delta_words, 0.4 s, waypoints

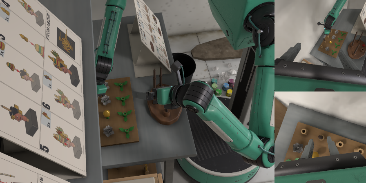R -281 1321 968, -39 88 -28, -59 0 81, 39. L 0 945 726, -64 55 53, 77 44 47, 110. Camera 1467, -4 79 61, 100 5 0

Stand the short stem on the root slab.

R left 21 down 51 near 16 close 13 L right 0
